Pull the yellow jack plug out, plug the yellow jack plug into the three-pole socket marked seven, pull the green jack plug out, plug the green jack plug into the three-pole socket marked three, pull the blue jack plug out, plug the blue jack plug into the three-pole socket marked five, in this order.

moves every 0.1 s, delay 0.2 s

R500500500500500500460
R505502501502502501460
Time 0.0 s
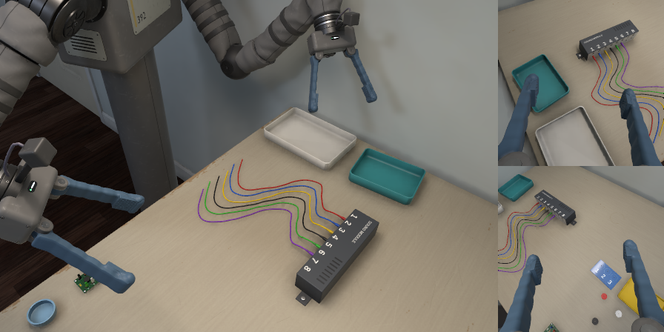C544 R464616330575565506513494401124e363623371 L556631434519573434403505478124e494643507

R514504502506506501460
R525507505509510503460
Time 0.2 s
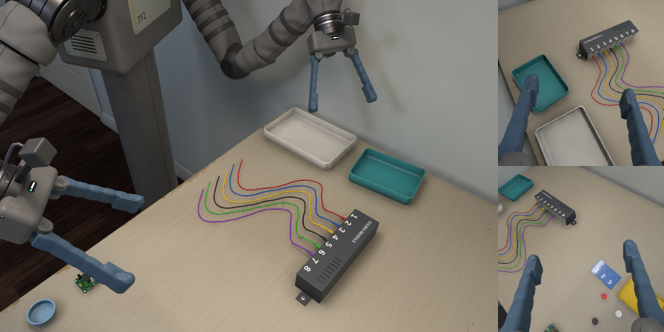C544 R464616330575565506513494401124e363623371 L556631434519573434403505478124e494643507

R536511506510514504460
R545514509511517506460
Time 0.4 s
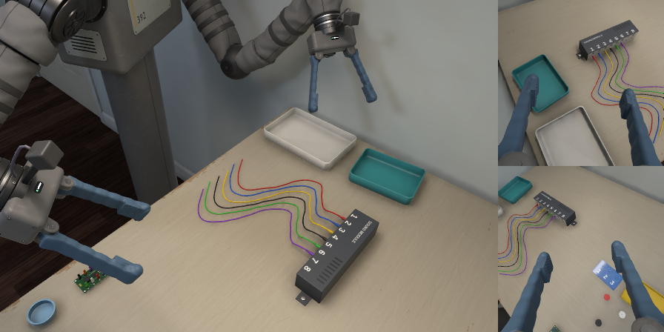C544 R467617331575566505507499400077e365623369 L556631434519573434403505478124e494643507

R551517512511518506460
R555518515510518507473e534496478
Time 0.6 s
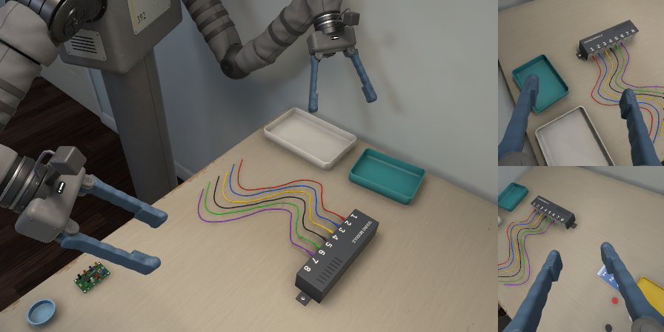C544 R474619332573569503498506400037e369623367 L556631434519573434403505478124e494643507

R556520517509518507500
R557520520509518507500
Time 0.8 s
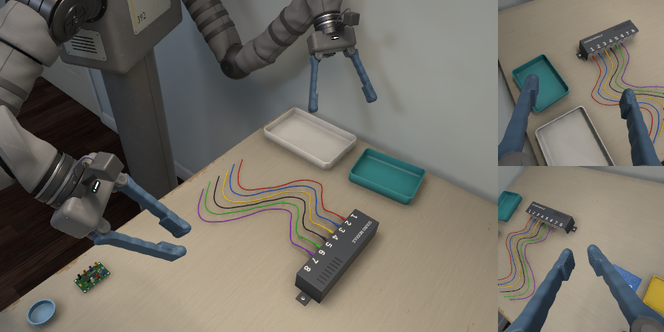C544 R483622335570572500487512401010e374622363 L556631434519573435403505478124e494643507

R556520522508518507500
R554521525507518508500e547487477
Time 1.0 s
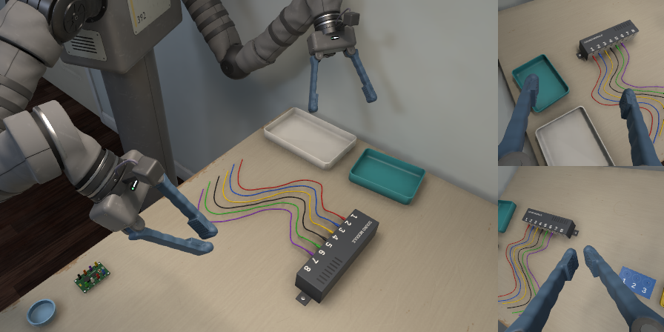C544 R493626338566575496477516404010e381621359 L556631434519573435403505478124e494643507

R552522527506517508500e550481476
R550523531505517508500e552476477
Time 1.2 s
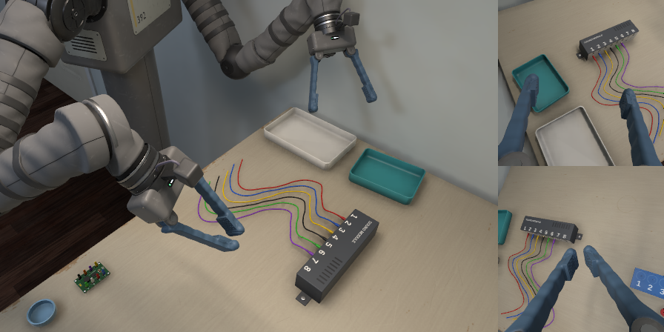C544 R500628341563577494469518407010e384619357 L556631434519573435403505478124e494643507

R548524533504517508500e556475480
R545524536503517508500e561481486
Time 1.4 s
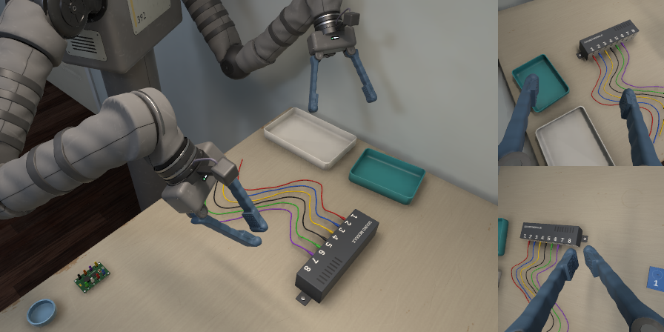C544 R511633347557581490456519412010e397614350 L556631434519573435403505478124e494643507

R542525538502517508500e565487494
R538525542501514507500e564488498
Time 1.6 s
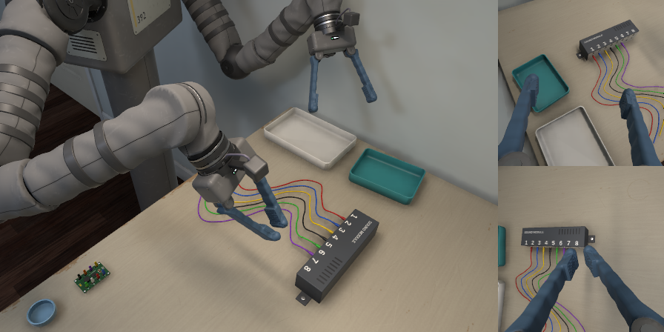C544 R518637353552584486447519418010e408611348 L556631434519573435403505478124e494643507

R535525546499511505500e561479499
R531526548497507503500e555470498
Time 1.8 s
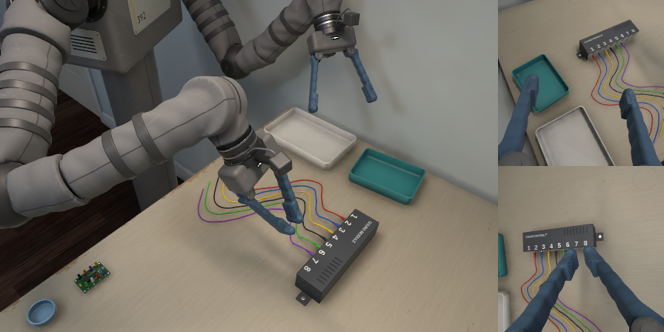C544 R525642360546587482438517423010e419609347 L556631434519573435403505478124e494643507

R527528549495504502500e552464499
R522532549495501501500e552461502
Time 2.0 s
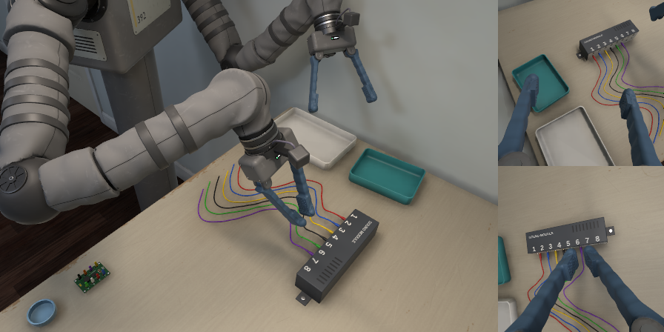C544 R531646368543588478434514426010e428605347 L556631434519573435403505478124e494643507

R518534547494499500500e553459506
R515536539493499500500e552460510
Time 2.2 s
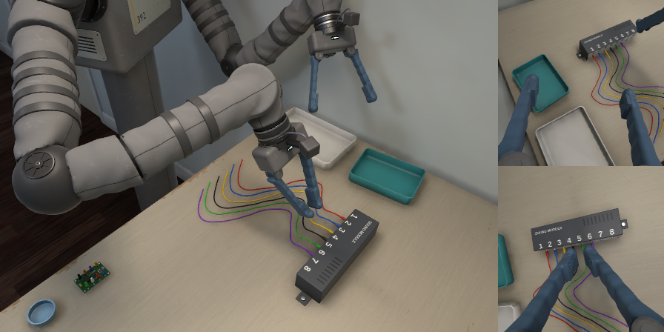C544 R535651376542587475433511427010e438599347 L556631434519573435403505478124e494643507

R512536528493499500500e549463514
R509531515492499501500e543467516
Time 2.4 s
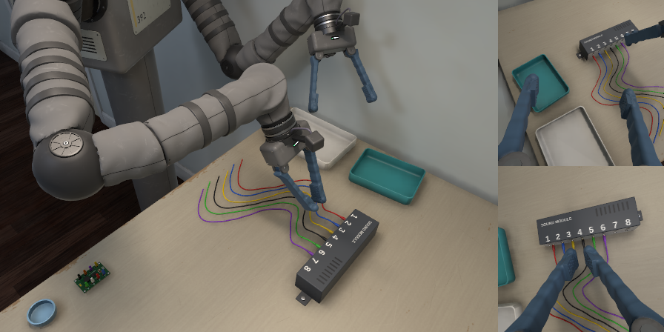C544 R538657383543586471433508426010e447592349 L556631434519573435403505478124e494643507

R507524505492499501500e536470515
R505515499493499501500e525477512
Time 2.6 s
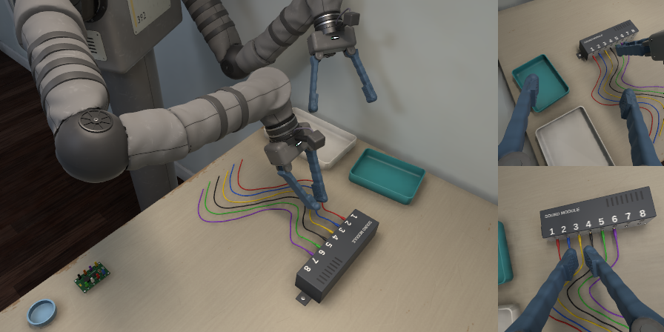C544 R540662387543584468433505426010e454586352 L556631434519573435403505478124e494643507

Re514486507
R500503498
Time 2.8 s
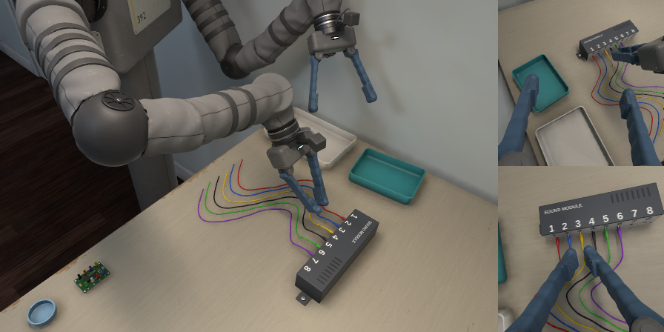C544 R541665387543583465434502425010e457584353 L556631434519573434403505478124e494643507

hold
hold
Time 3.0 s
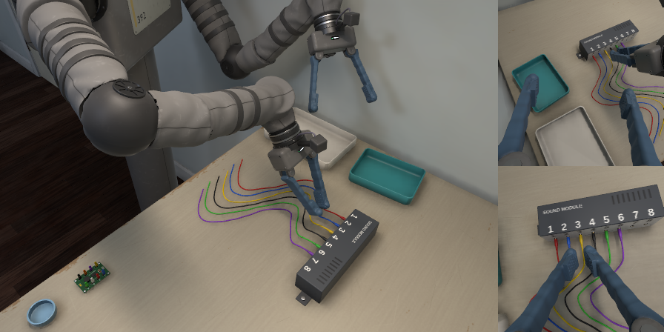C544 R541666387542583463434500425010e461581355 L556631434519573434403505478124e494643507

R500501499
R503508497
R507515494
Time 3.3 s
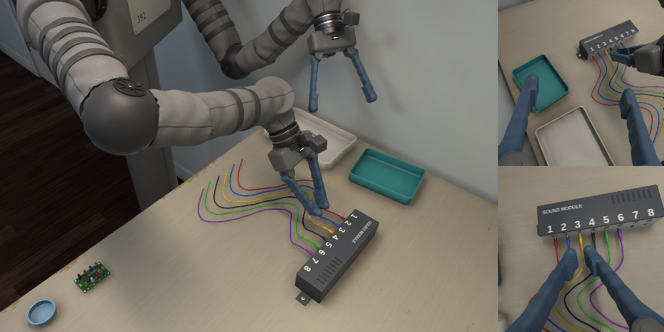C544 R541666387542583463434500425010e461580355 L556631434519573434403505478124e494643507

R511524490
R513528488
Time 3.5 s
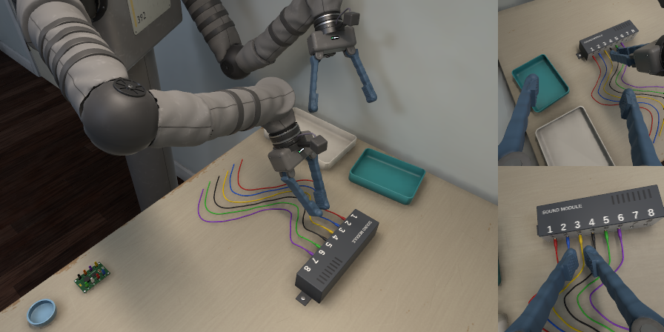C544 R542667386542583463434500425010e461581355 L556631434519573434403505478124e494643507

R511526489
R509520492500500499500e504510504
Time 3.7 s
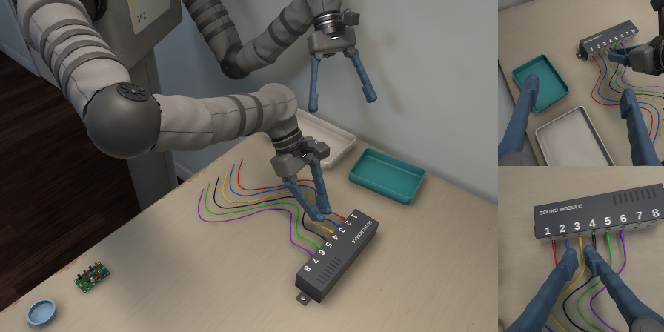C544 R544672384542583463434500425010e462584356 L556631434519573434403505478124e494643507

R506512495
R504508497
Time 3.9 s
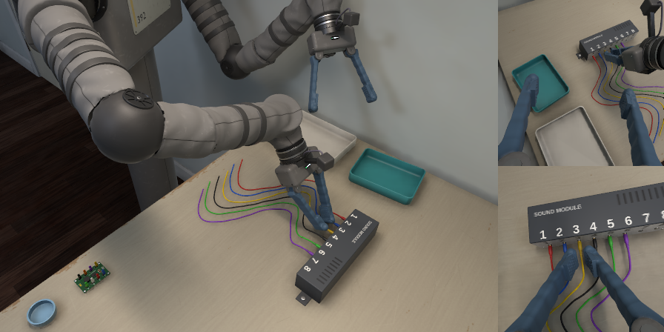C544 R546676382542583463434500425010e462587357 L556631434519573434403505478124e494643507

R502505498
hold
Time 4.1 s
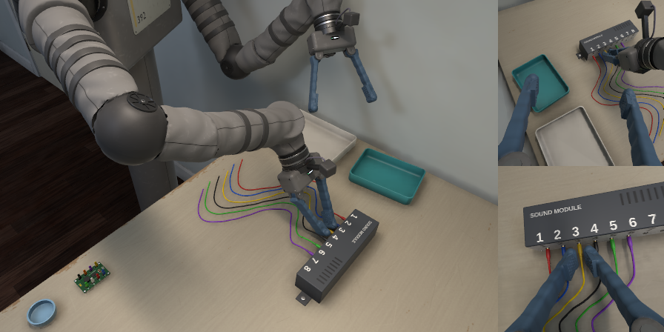C544 R547678382542582463434500425010e463587357 L556631434519573434403505478124e494643507

hold
R500500500500500500490
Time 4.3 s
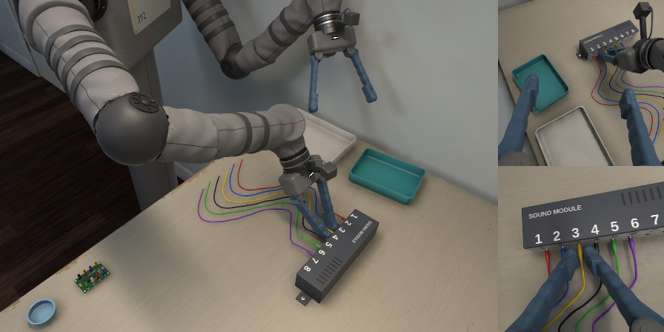C544 R547679381542582463434500425010e463587357 L556631434519573434403505478124e494643507

hold
hold
hold
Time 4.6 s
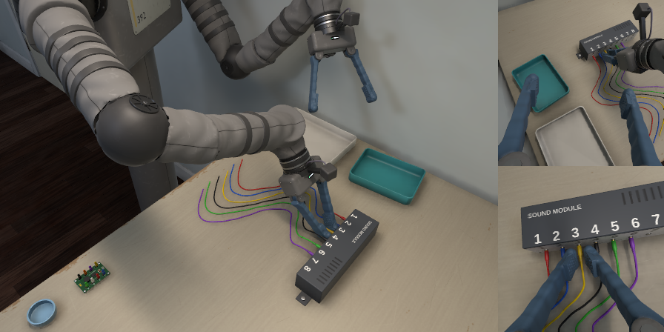C544 R547679381543582463434500425010e463587357 L556631434519573434403505478124e494643507

hold
hold
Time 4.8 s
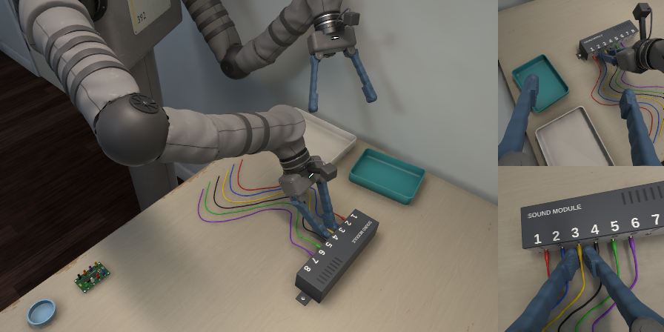C544 R547679381542582463434500425005e463587357 L556631434519573434403505478124e494643507

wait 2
R499500501
R497500502
R496500503e502496500
R494500505e503494501
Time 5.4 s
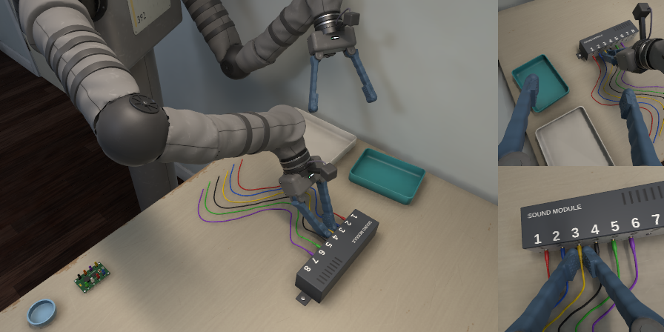C544 R547679381543582463434500425004e463588357 L556631434519573434403505478124e494643507

R493500506e503493501
R492500507e503494501
